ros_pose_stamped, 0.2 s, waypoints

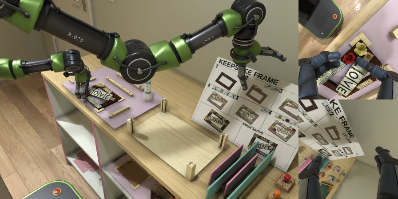R 721 -590 327, 61 -35 -71, 61 -36 71, 126, tips 0 -75 146, 12 74 147, -12 74 147. L 411 93 29, 0 1 -100, 77 63 0, 35, tips 0 27 130, 12 -25 131, -12 -25 131. Base. Camera -78 -876 769, 56 58 -60, 73 -69 1
right_pose: {position: {x: 0.7211, y: -0.5897, z: 0.3274}, orientation: {x: 0.801, y: 0.461, z: 0.191, w: 0.331}}
right_gripper: {position: 0.1261}
right_thumb: {thumb_x: 0.0000, thumb_y: -0.0749, thumb_z: 0.1456}
right_index: {index_x: 0.0115, index_y: 0.0737, index_z: 0.1467}
right_middle: {middle_x: -0.0115, middle_y: 0.0737, middle_z: 0.1467}
left_pose: {position: {x: 0.4111, y: 0.0932, z: 0.0293}, orientation: {x: -0.427, y: -0.904, z: -0.002, w: 0.002}}
left_gripper: {position: 0.0349}
left_thumb: {thumb_x: 0.0000, thumb_y: 0.0272, thumb_z: 0.1301}
left_index: {index_x: 0.0115, index_y: -0.0249, index_z: 0.1310}
left_middle: {middle_x: -0.0115, middle_y: -0.0246, middle_z: 0.1306}
base: {forward: 0.0000, left: 0.0000, turn_left: 0.000}

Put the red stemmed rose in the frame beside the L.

right_pose: {position: {x: 0.7212, y: -0.5896, z: 0.3270}, orientation: {x: 0.798, y: 0.466, z: 0.192, w: 0.330}}
right_index: {index_x: 0.0115, index_y: 0.0736, index_z: 0.1468}
right_middle: {middle_x: -0.0115, middle_y: 0.0736, middle_z: 0.1468}
left_pose: {position: {x: 0.4114, y: 0.0930, z: 0.0388}, orientation: {x: -0.431, y: -0.902, z: 0.001, w: -0.002}}
left_gripper: {position: 0.0366}
left_thumb: {thumb_x: 0.0000, thumb_y: 0.0283, thumb_z: 0.1309}
left_index: {index_x: 0.0115, index_y: -0.0250, index_z: 0.1310}
left_middle: {middle_x: -0.0115, middle_y: -0.0247, middle_z: 0.1306}
base: {forward: 0.0000, left: 0.0002, turn_left: 0.000}
